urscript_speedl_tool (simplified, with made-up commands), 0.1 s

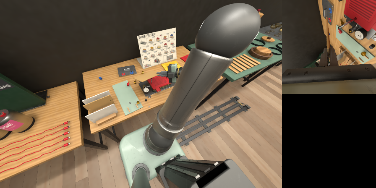R 123 465 479, -84 40 36, 22 86 -46, 3. Base. Camera 676, 0 83 56, 100 0 0

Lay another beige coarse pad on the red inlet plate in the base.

speedl(in_tool([0.214, 0.013, -0.137, 0.82, 0.21, -0.53]), a=5)
rq_move(247)
set_base([0.000, 0.000, 0.00])
